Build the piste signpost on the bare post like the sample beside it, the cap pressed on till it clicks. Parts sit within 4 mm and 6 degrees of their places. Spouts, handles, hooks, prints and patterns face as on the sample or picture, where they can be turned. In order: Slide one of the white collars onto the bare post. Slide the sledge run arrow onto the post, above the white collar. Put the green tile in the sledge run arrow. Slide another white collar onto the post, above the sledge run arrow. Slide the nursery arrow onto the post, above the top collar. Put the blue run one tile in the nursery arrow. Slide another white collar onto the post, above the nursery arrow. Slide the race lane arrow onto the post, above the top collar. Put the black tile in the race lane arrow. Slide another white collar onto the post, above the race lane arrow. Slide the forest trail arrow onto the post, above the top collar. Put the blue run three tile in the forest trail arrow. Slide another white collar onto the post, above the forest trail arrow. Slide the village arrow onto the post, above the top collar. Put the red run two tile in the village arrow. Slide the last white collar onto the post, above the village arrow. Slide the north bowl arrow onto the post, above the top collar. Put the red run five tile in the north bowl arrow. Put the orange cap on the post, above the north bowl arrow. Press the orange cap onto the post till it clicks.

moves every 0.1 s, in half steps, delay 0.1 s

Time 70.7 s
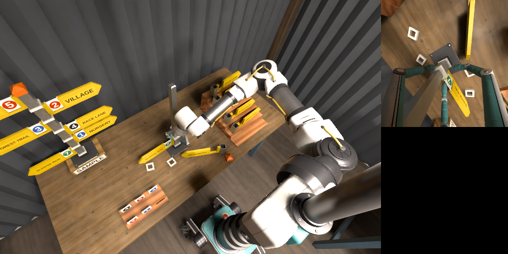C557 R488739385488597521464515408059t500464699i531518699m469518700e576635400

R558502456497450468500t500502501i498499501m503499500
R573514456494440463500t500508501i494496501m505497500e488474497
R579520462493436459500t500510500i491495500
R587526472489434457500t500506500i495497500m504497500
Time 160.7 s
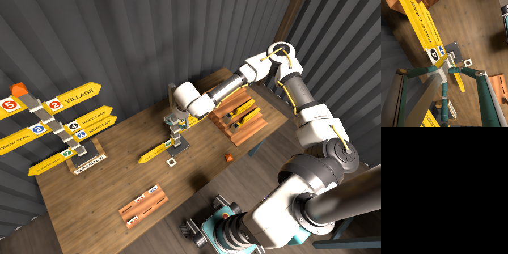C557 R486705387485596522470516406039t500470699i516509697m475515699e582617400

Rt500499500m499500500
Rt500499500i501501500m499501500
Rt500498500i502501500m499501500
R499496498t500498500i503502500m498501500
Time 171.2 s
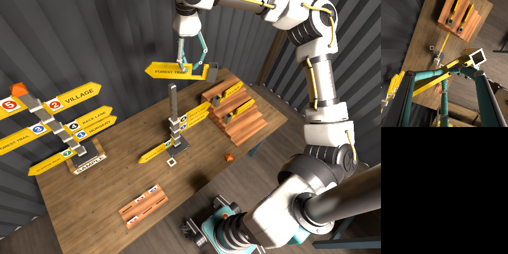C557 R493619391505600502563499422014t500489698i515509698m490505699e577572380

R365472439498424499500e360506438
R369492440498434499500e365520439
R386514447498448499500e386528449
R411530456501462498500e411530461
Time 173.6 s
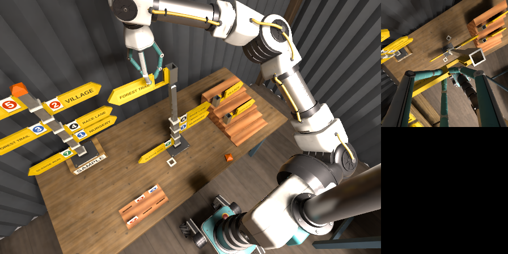C557 R465623378505600503592497461014t500488698i516508698m490504699e549576368

R499498496
Rt499518494i484489494m521482488
hold
hold
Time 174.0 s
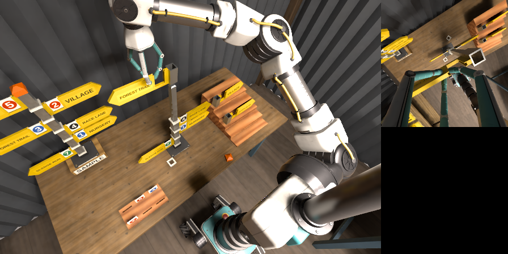C557 R465623378505600503592497461014t500488699i516508699m490504699e549576368

R501506496t499519493i484489493
R499516496501498498500
R499528496
R499532496t499518493
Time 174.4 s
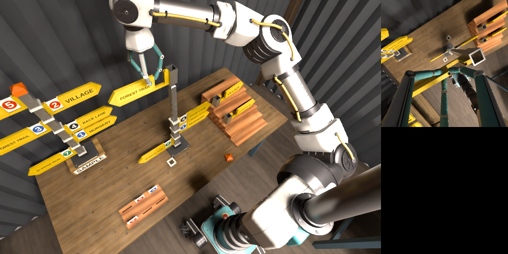C557 R465625378505600503592496462014t500488699i516508699m491504699e549577369

R499534496500500500500
R501536496
R499546496e505518518
R499558496e507520521
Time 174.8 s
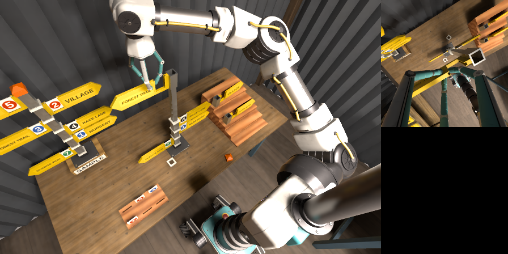C557 R465631378505600503592496462014t500488698i516508699m491504699e550580372

R497580495e507530527
R500600494t499519494m521481488e507540533
R499618496t499518494i485490494e506548537
R499626496e508554538
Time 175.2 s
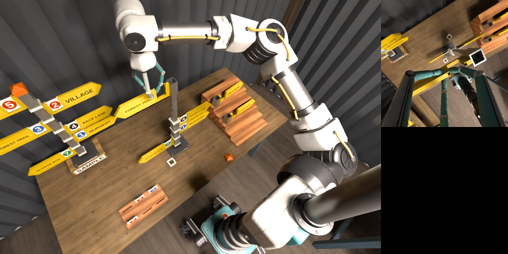C557 R464646378505600503592496461014t500488699i516508698m490504699e552585376

R499630496t499519493e501554534
R499632496e500558531
R499632496t499519493e498560529
R501632496e497560526
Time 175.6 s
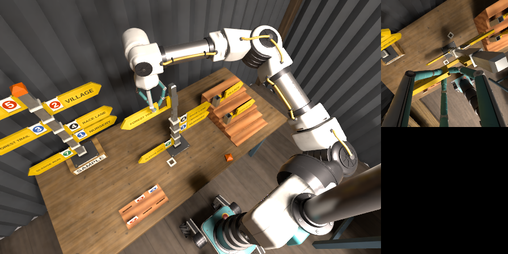C557 R464666378505600503592496461014t500488699i516508698m490504699e552593381

R501620496t499519493e496556522
R502604494
R499582496t499519493i486490494
R499562496t499519493
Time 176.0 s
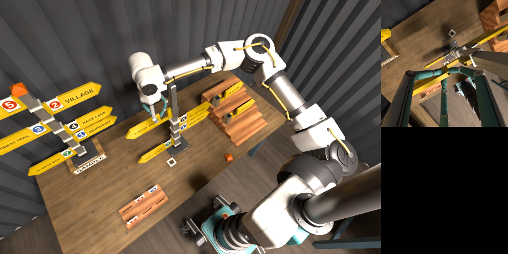C557 R464684378505600503592496462014t500488699i516508698m490504699e552601384

R499542496t499519493
R501530496t499519493
R501518496t499519493
Rt499519493
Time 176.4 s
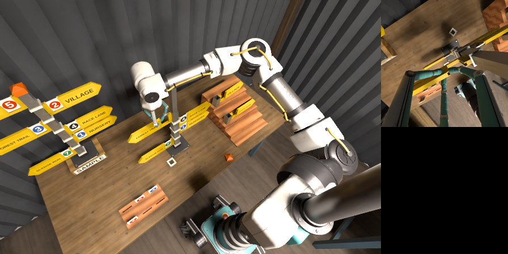C557 R464691378505600503592496462014t500488699i516508698m490504699e551604385

Rt499519493
Rt499519493
R499498498t499519493i487491495
Rt499519493
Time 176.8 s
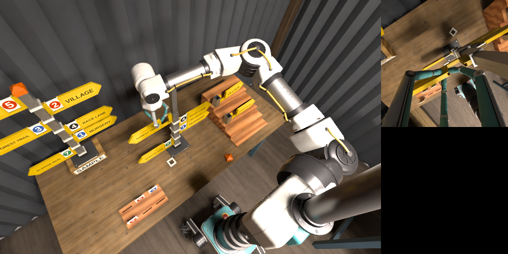C557 R464691378505600503592496462014t500488699i516508698m490504699e551605385

Rt499514495i490493496m516485491
Rt500505499i497498499m506495498
Rt500499500i501500500m499500500
Rt500499500i501500500m499500500
Rt500498500i501501500m498500500
Rt500498500i502501500m498501500
Rt500493500i505503500m494503500
Rt500492500i506504501m491506500
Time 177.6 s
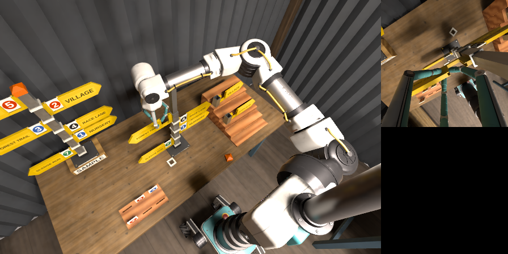C557 R464691378505600503592496462023t500483699i519510699m486506699e551605385

Ri503503501m493505500
hold
Ri498499500
Ri498499500
R501496496
R501484496
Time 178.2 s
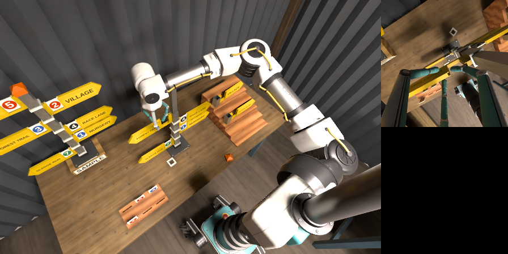C557 R464691378505600503592496462034t500477699i521512699m479511699e551605385

R499468496
R500452494500502500500e500474492
R501444490500506500500
R506450471502516499500
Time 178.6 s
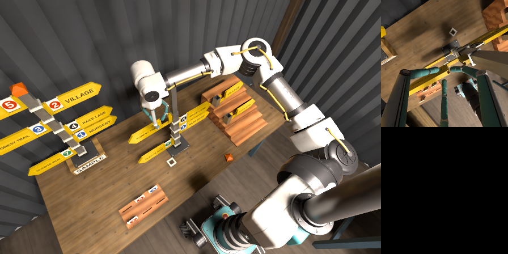C557 R464687377505600503592496461034t500477699i521512699m479511699e552601384

R510466451502528499500
R512486437504538499500
R511502432504548499500t500502500i498499500m502499500e492478485
R508522426504560499500t500504500i496498500m504498500e484486483
